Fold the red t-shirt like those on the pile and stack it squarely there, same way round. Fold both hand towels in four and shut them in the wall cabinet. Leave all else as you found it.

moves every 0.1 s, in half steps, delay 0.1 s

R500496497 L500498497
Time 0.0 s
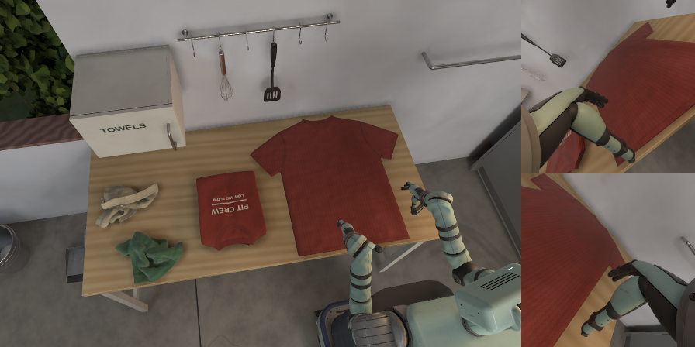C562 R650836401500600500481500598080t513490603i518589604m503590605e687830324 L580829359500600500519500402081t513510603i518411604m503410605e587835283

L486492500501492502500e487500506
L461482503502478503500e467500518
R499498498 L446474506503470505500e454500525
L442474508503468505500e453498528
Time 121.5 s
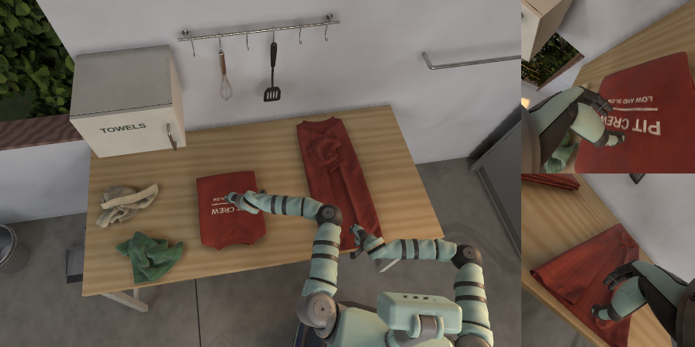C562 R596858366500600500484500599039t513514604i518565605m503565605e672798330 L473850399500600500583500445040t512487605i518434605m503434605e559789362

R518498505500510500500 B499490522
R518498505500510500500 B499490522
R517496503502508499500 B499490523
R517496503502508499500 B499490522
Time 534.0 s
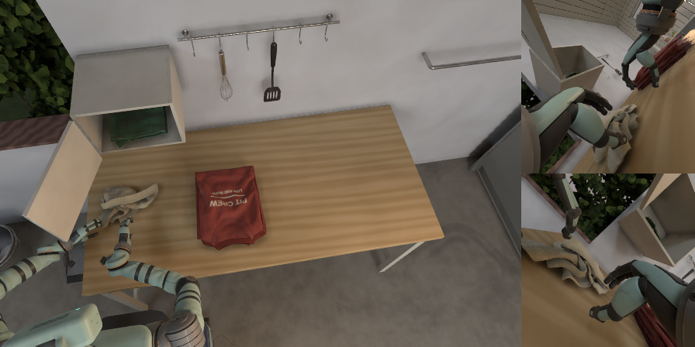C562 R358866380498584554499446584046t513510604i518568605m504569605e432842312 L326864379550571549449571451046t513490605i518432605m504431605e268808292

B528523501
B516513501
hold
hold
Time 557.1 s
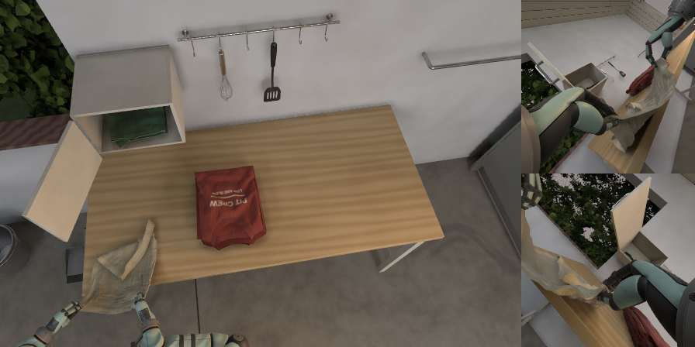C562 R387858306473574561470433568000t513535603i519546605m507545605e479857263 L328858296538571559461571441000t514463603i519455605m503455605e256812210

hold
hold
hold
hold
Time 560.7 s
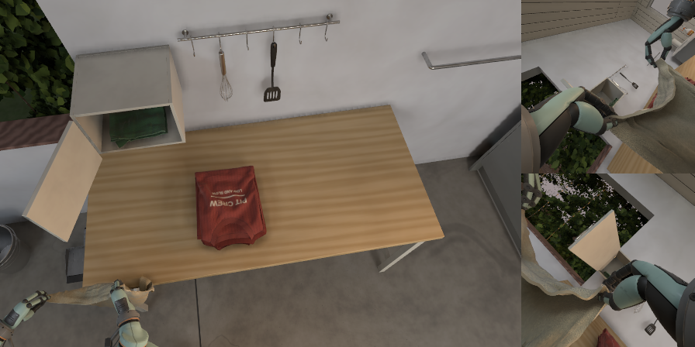C562 R387798306472574561470433568000t513535603i519546605m507545605e459813222 L329799296538571560461571441000t514463603i519455605m503455605e260757205

hold
hold
hold
L502494499
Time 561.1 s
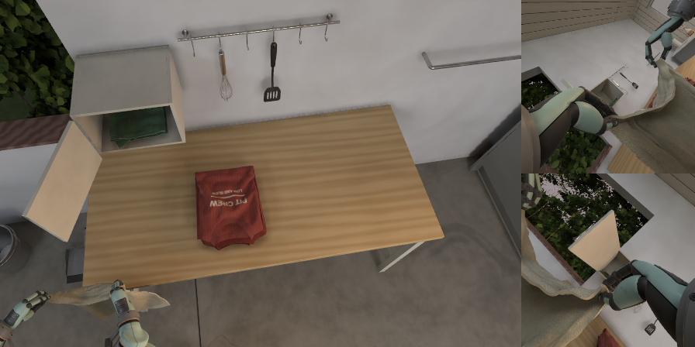C562 R387799306472574561470433568000t513535603i519546605m507545605e458812220 L329799296538571560461571441000t514463603i519455605m503455605e260756205

R504490499 L504490499
R512470504499496498500e517492532 L511468505497496500500
R520448511499492498500e529486553 L516446509496492501500
R525440514499490498500 L521438512497490502500
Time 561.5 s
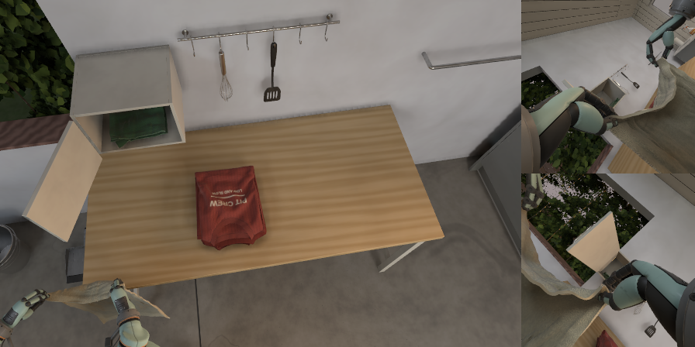C562 R388793307471575560468433567000t513535603i519546605m507545605e461811226 L330793297536572560463570439000t514463603i519455605m503455605e259751208

R525438514499490498500 L521438512497490502500t501485493i498513494
R524436513497490500500 L520438511496490501500t501487494i498512495
R522436511499490498500 L518436509496490501500
R522436511499490498500 L518436509497490502500
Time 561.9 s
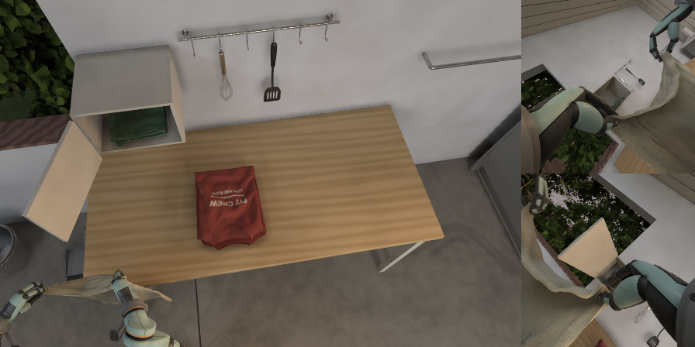C562 R393780310468576556462435566000t513535603i519546605m507545605e465807237 L334780301531574560467568434000t514463603i519455605m503455605e260738214

R522438511499490498500 L518438509497490502500
R524438513499490498500 L520438511497492502500
R525438512497490500500 L521438512497492502500
R524438513497490500500 L521436512496490501500e517438527
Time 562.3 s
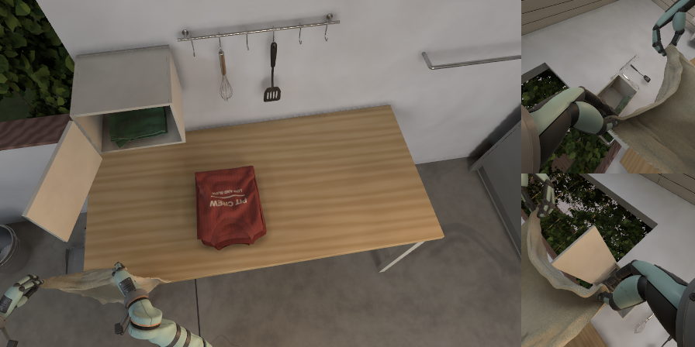C562 R397769313465577553457436564000t513535603i519546605m507545605e468802246 L337769303526576560470566431000t514463603i519455605m503455605e261730218

R524438513499490498500e529452555 L521436512496490501500e530402533
R524438513499490498500e540442555 L521438510497490502500e546372531
R525436512499490498500e538442547 L521436510497490502500t501485493i497513494m500506497e564354526
R525438512498490501500e529446541 L521434510497490502500t502481491i497515493m501507496e587346517
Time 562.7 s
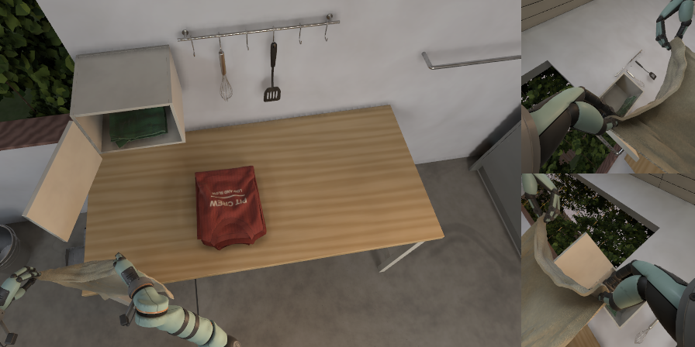C562 R402756316462578549451438561000t513535603i519546605m507545605e475791258 L341757306522578559475563426000t514463603i519455605m503455605e268710225

R521442510498492501500e523452533 L517436510497490502500t503478489i498518492m501508496e601352505
R515462504500494500500e512470521 L508458504t504475486i499520489m501509495e571408497
R504484499 L500480500500498503500t504472483i497522488m501511494
Lt502478488i498518491m501508495
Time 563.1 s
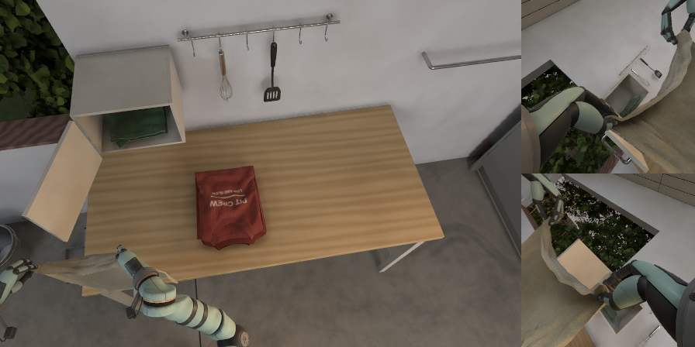C562 R406746318459579546448438559000t513535603i519546605m507545605e480781265 L344746308517579559479561424000t514463603i518456605m503456605e285682226

L496498498t501485493i498513494m501505497
Lt501487494i498512495m499505497
Lm500505498
hold
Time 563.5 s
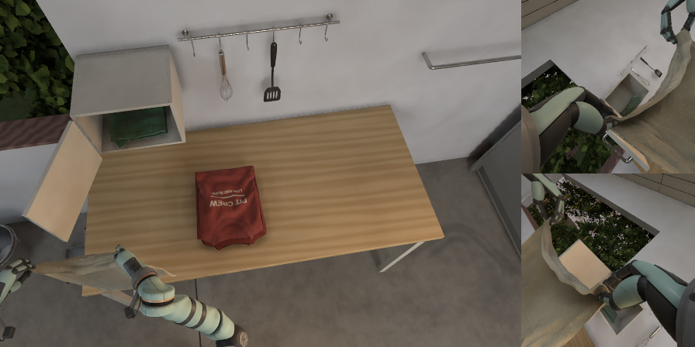C562 R405747318459579546448438559000t513535603i519546605m507545605e480782265 L343747308517579559479561424000t513463603i517455606m503456605e285682226

R504498495 L504496495
hold
hold
hold
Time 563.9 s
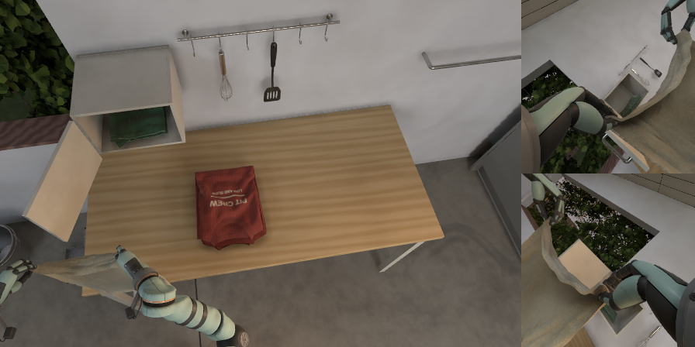C562 R405747318459579546448438559000t513535603i519546605m507545605e480782265 L343747308517579559478561424000t513463603i517456606m503456605e285682226

hold
hold
hold
hold
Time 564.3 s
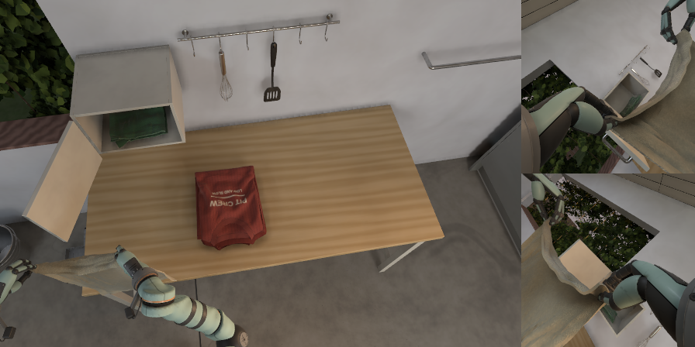C562 R405747318459579546448438559000t513535603i519546605m507545605e480782265 L343747308517579559478561424000t513463603i517456606m503456605e285682226

hold
hold
L500498497
hold
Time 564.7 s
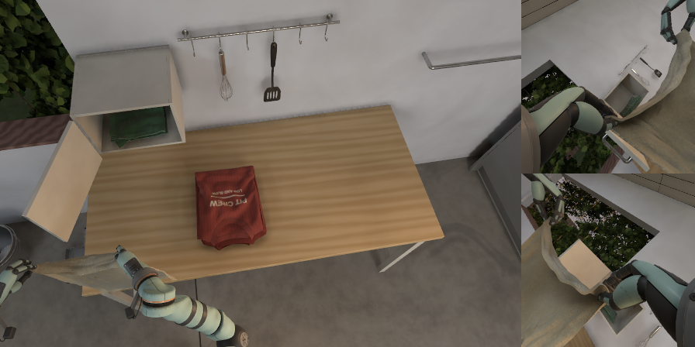C562 R405747318459579546448438559000t513535603i519546605m507545605e480782265 L343747308517579559478561424000t513463603i517456606m503456605e285682226

hold
hold
hold
hold
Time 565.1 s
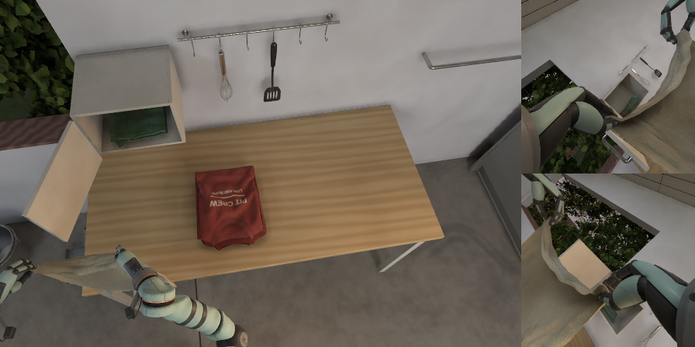C562 R405747318459579546448438559000t513535603i519546605m507545605e480782265 L343747308517579559478561424000t513463603i517456606m503456605e285682226

hold
hold
hold
hold
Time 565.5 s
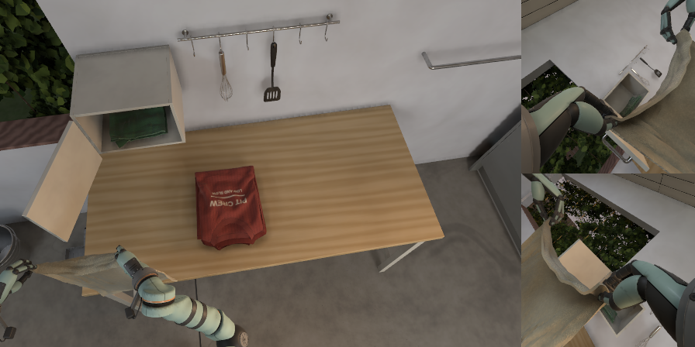C562 R405747318459579546448438559000t513535603i519546605m507545605e480782265 L343747308517579559478561424000t513463603i517456606m503456605e285682226

hold
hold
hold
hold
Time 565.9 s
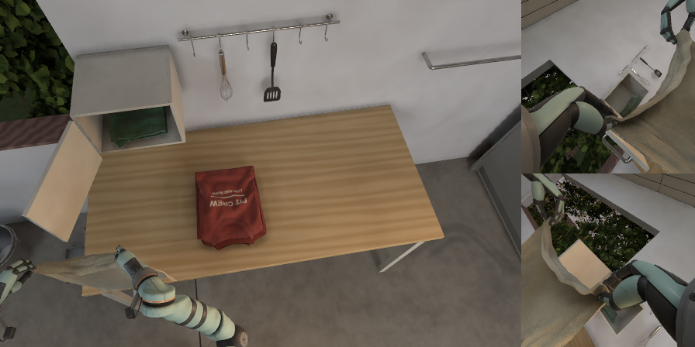C562 R405747318459579546448438559000t513535603i519546605m507545605e480782265 L343747308517579559478561424000t513463603i517456606m503456605e285682226

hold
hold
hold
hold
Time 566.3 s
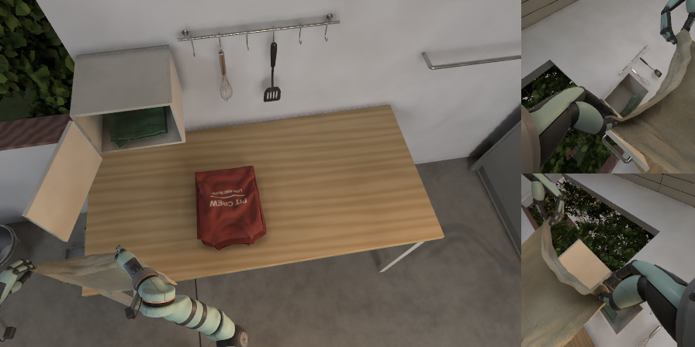C562 R405747318459579546448438559000t513535603i519546605m507545605e480782265 L343747308517579559478561424000t513463603i517456606m503456605e285682226

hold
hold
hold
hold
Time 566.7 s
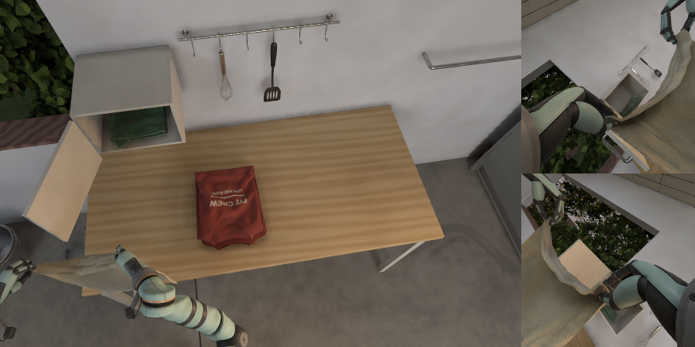C562 R405747318459579546448438559000t513535603i519546605m507545605e480782265 L343747308517579559478561424000t513463603i517456606m503456605e285682226

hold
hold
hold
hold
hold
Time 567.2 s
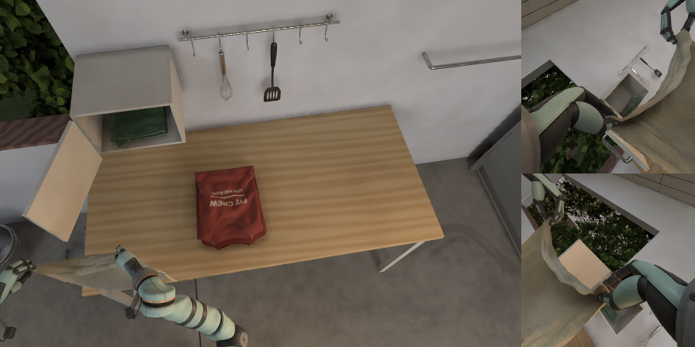C562 R405747318459579546448438559000t513535603i519546605m507545605e480782265 L343747308517579559478561424000t513463603i517456606m503456605e285682226

L501496504500506500500
L502496513498514501500
L501496516498518501500
L500498514498518501500
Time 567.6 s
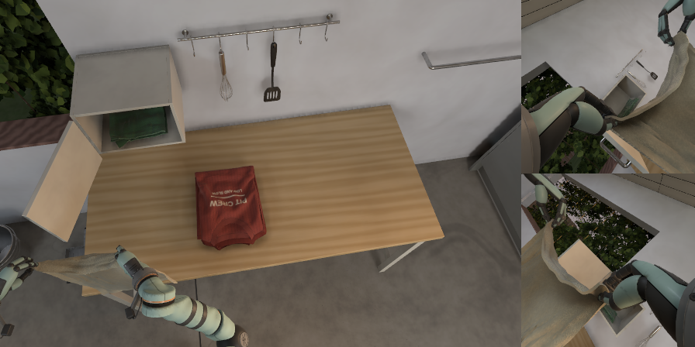C562 R405747318459579546448438559000t513535603i519546605m507545605e480782265 L344747310521580557473560425000t513463603i517456606m503456605e284683226

L499496508496518501500
L498496501494516502500
L500494497495516503500
L500496497495516503500
